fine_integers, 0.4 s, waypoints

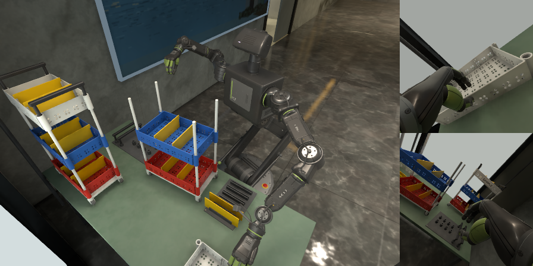R 272 -447 405, 36 17 -92, 83 39 39, 25, tips 15 27 124, 24 66 125, 6 67 125, -10 40 66, -22 39 60. L 604 547 74, 34 10 -93, -89 -27 -36, 24, tips 15 -27 124, 24 -66 126, 6 -67 125, -10 -41 66, -21 -39 60. Base. Camera 876 738 1002, -43 -63 -64, -81 58 -2
27153,-44743,40501,15400,24346,4988,2479,1501,2691,12417,2376,6646,12501,579,6696,12543,-980,3991,6612,-2152,3926,5960,60436,54664,7406,-22768,16860,-3094,2433,1493,-2694,12426,2405,-6600,12558,603,-6655,12534,-979,-4065,6623,-2089,-3944,5953,0,0,0

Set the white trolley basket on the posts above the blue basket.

27166,-44720,40502,15401,24344,4986,2491,1501,2626,12474,2378,6641,12503,577,6691,12547,-984,3983,6611,-2169,3949,5897,60452,54656,3308,-22767,16845,-3086,1099,1502,-3306,12430,2412,-5646,12571,602,-5855,12543,-981,-4065,6627,-2063,-3946,5961,3,-1,-1
